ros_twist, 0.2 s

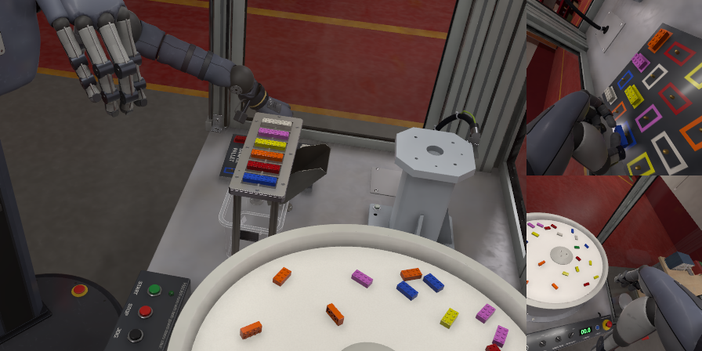R 610 -10 1381, 0 0 -100, 100 0 0, 96, tips 15 -12 123, 21 106 124, 4 106 125, -13 107 122, -28 104 102. L 195 709 749, -16 20 -97, -78 -63 0, 1, tips 18 -34 107, 19 -59 108, 7 -43 74, -9 -40 66, -21 -39 59. Base. Camera 1146 -297 1721, -55 56 -62, 68 73 6

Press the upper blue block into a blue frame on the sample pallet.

right_twist: {linear: {x: 0.000, y: 0.000, z: 0.000}, angular: {x: 0.00, y: 0.00, z: 0.00}}
right_gripper: {position: 0.096}
right_thumb: {thumb_x: 0.000, thumb_y: 0.000, thumb_z: 0.000}
right_index: {index_x: 0.000, index_y: 0.000, index_z: 0.000}
right_middle: {middle_x: 0.000, middle_y: 0.000, middle_z: 0.000}
right_ring: {ring_x: 0.000, ring_y: 0.000, ring_z: 0.000}
right_little: {little_x: 0.000, little_y: 0.000, little_z: 0.000}
left_twist: {linear: {x: 0.000, y: 0.002, z: -0.024}, angular: {x: 0.00, y: 0.00, z: 0.00}}
left_gripper: {position: 0.000}
left_thumb: {thumb_x: 0.000, thumb_y: -0.008, thumb_z: 0.000}
left_index: {index_x: -0.001, index_y: 0.010, index_z: 0.000}
left_middle: {middle_x: 0.000, middle_y: 0.000, middle_z: 0.000}
left_ring: {ring_x: 0.000, ring_y: 0.000, ring_z: 0.000}
left_little: {little_x: 0.000, little_y: 0.000, little_z: 0.000}
cmd_vel: {linear: {x: 0.000, y: 0.000}, angular: {z: 0.00}}
